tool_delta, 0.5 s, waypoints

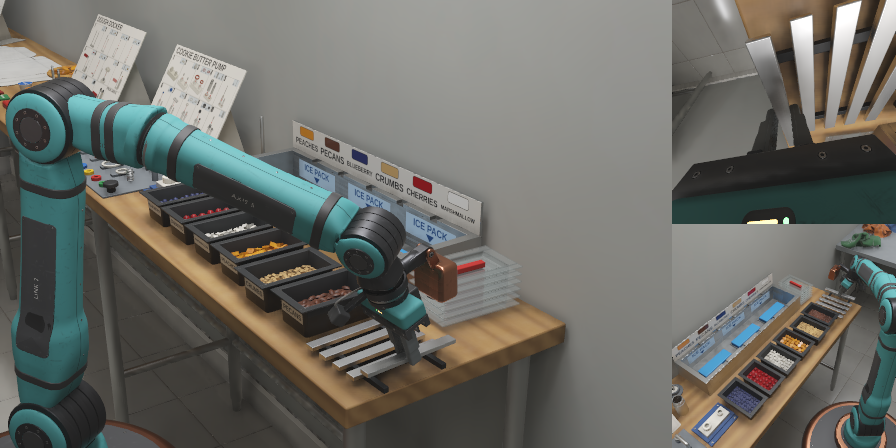R 110 737 1254, 28 94 20, -58 0 81, 19. Camera 782, 0 38 92, 100 1 0

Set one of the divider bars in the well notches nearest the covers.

R437580443501500501491
